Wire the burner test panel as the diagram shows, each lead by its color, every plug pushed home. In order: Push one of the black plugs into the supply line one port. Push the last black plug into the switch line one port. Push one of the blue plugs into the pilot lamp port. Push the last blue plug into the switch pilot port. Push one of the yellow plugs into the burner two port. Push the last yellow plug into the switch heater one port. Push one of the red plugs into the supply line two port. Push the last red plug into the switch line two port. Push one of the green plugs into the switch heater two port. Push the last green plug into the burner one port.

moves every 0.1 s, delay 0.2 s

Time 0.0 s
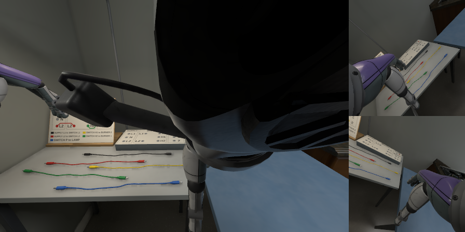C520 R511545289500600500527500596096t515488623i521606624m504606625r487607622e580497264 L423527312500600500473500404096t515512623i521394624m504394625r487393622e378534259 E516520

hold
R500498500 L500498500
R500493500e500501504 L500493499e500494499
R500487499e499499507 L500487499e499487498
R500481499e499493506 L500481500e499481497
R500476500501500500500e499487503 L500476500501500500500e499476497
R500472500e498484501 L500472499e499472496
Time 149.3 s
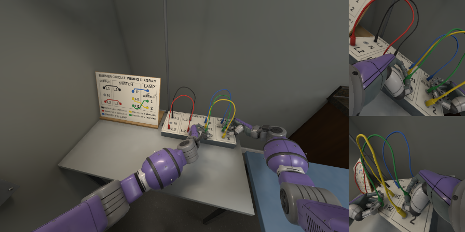C544 R566628357411545499498499600000t517535606i519556609m506545562r490543556e584594266 L544628352582545535543490410001t520465607i520445607m506455562r490457556e456599268 E497544

hold
hold
hold
hold
L500499499
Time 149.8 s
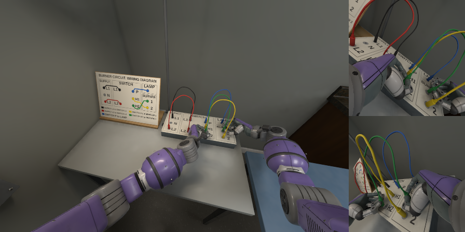C544 R566628356411545499498499600000t517535606i519556609m506545562r490543556e584594266 L544628352582545535543490410000t520465607i519444607m506455562r490457556e456599268 E497544

L500495499t497488494i503513491e496498503
L501492500501500499500e497499502
L501491501502499497500t498492496i502510493e499500499
L502494500502499495500t499496498i502507495
L502497500502500495500
L502499500502500495500
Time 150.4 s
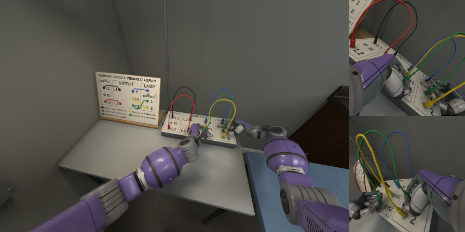C544 R566628356411545499498499600000t517535606i519556609m506545562r490543556e584594266 L544624352583542536544490411001t517465607i519444608m506455562r490457556e455599268 E497544

L501499500503499494500
L501499500503499494500
L501499499502499495500
hold
hold
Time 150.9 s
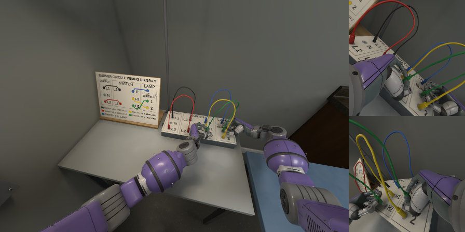C544 R566628356411545499498499600000t517535606i519556609m506545562r490543556e584594266 L545623352587532538543490411002t517466607i520444608m506455562r490457556e457602264 E497544

hold
hold
hold
hold
hold
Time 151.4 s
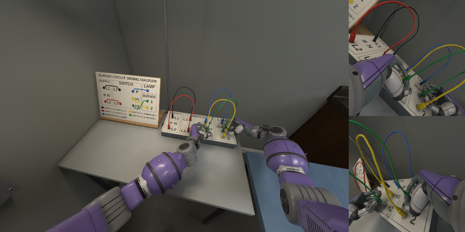C544 R566628356411545499498499600000t517535606i519556609m506545562r490543556e584594266 L545623352587531539544490411002t517466607i520444608m506455562r490457556e457602264 E497544

hold
hold
Rt502515491i502487492
hold
L500502501502500501500
L500506501505500502500t501494498i500506496
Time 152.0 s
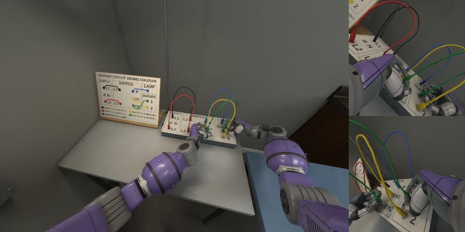C544 R566628356411545499498499600001t517535606i519557609m506545562r490543556e584594266 L545623352587531539544490411002t517466607i520444608m506455562r490457556e457602264 E497544

L501508501505501503500
L500507500503501502500
L500505500
L500504500e500500501
L501504500e499499503
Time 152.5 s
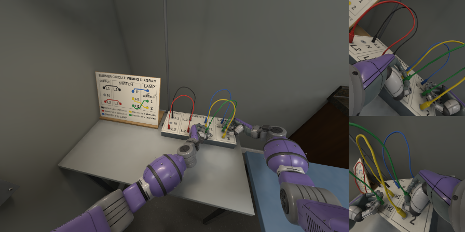C544 R566628356411545499498499600001t517535606i518557609m506545562r490543556e584594266 L545625352586531540543496410002t517466607i519444608m506455562r490457556e459603262 E497544

L500505500e500499501
L500505500
L498505499499500502500t502493497i502508495
L497505499498500503500t502491496i502509494
L496504499498500503500t502490496i502510494
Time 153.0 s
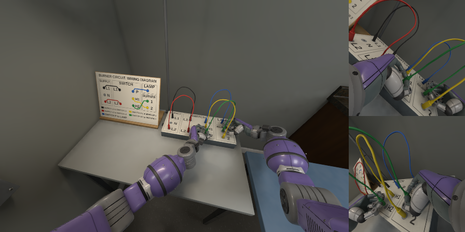C544 R566628357411545499498499600001t517535606i518557609m506545562r490543556e584594266 L545627353586531540543497410002t517466607i519444608m506455562r490457555e459602263 E497544

L495504500497499505500t501489495i502511492
L496505500495500509500t501488495i502513492e491494514
L498506499495500509500t501488494i502513491e491491516
L498506499497500505500
hold
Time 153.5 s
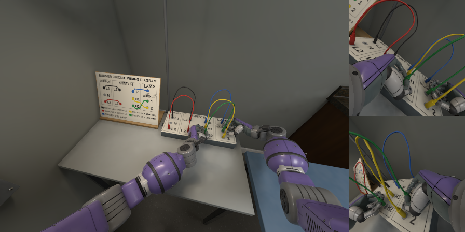C544 R566628357411545499498499600001t517535606i518557609m506545562r490543556e584594266 L544628353583540538543497410001t518465606i519444608m506455562r490457555e456600266 E497544

L498504499
hold
R500501500499500497500t502518488i504483488 L498504499498500503500t501484492i503517488
R500501500499500492500t502519488i504482488 L497505498496500507500t502483491i504518487
R500501500500500488500 L497505498494500510500
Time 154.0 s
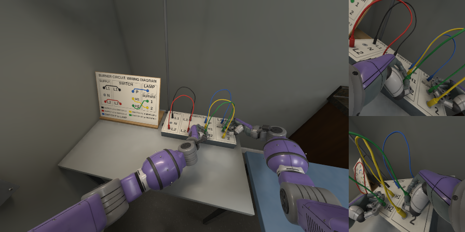C544 R566628357411545499498499600001t517535606i518557609m506545562r490543556e584594266 L544629352581545537543497410001t518465606i519444608m506455562r490457555e455599269 E497544

R500501500500500487500 L498505498493500512500i504518486
R501501500500501489500 L499505498494500510500
R502503499 L499506497497500506500
R502505498500500498500 L499508496
R501507498 L499510496
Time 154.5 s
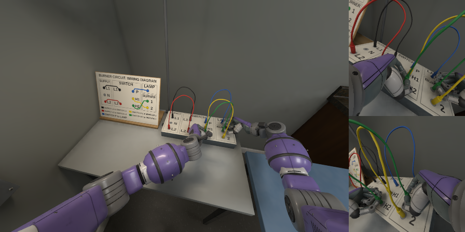C544 R566628357421561499499500600000t518535606i519557609m506545562r490543556e586595262 L543629352573560533543497410001t519465606i519443608m506455562r490457556e456595274 E497544

R501508498 L499512496
R501509497 L500512496
R501510497 L500513496497500502500
R501512497 L500513496495500506500t500483490i504518488
R501512498 L500514496494500509500
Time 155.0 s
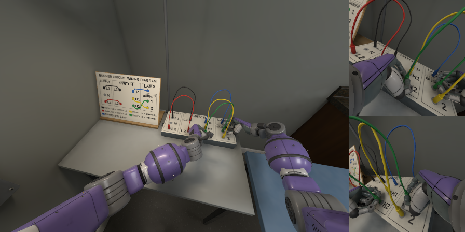C544 R566629357421561500499499600000t519536606i519557609m506545562r490543556e586595263 L543631352572561533543497410001t521464605i519443608m506455562r490457556e457595274 E497544

R501509498 L500514496494500510500
R501510497t501518490i504481486 L499514496494500509500e504496506
Le501498504
hold
hold
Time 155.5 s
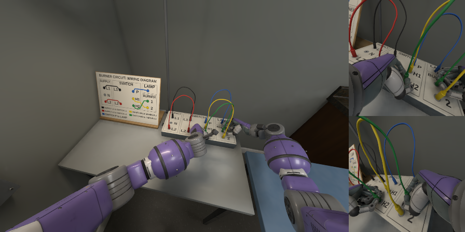C544 R566631357421561500498498600000t519536605i519558609m506545562r490543555e585595263 L544632352563572528543497410000t522463604i518441609m506455562r490457555e459592278 E497544

L497509497
hold
hold
L496511497
L496512497
L496513497
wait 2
L497511497
L497510497
L497511497
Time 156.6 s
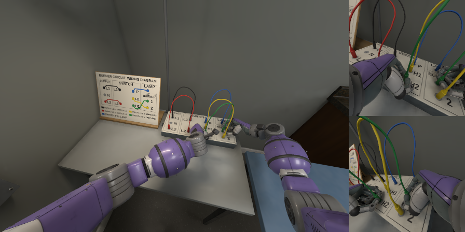C544 R566630356421562500498498600000t520536605i519558609m506545562r490543555e585595262 L543632352563573528543497410000t522462604i518441609m506455562r490457555e459592278 E497544

L497513497
L497514497
hold
L497515497
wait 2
R501505498 L499509498
R501502499 L500503499
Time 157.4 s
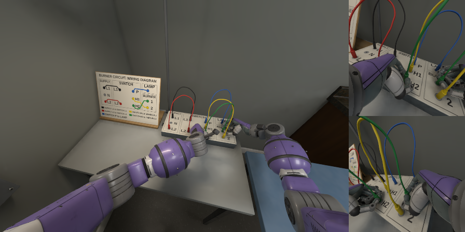C544 R566631357421562500498498600000t520536605i519558609m506545562r490543555e585595263 L544632352563573528543498410000t522462604i518441609m506455562r490457555e459592278 E497544

R501499499 L500502499
R501498499 L500502499
R501498499 L499502499
L499502499
hold
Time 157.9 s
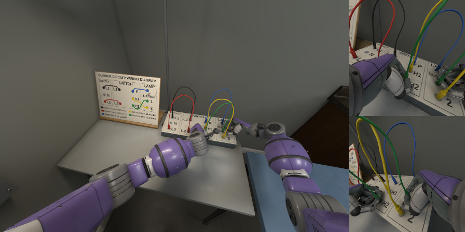C544 R566630356421562499498500600000t518536606i518558610m506545562r490543555e586595261 L543632351562573527543497410000t521462604i518442609m506455562r490457555e459592277 E497544

hold
R502499499
hold
hold
Lt500486492i504518488
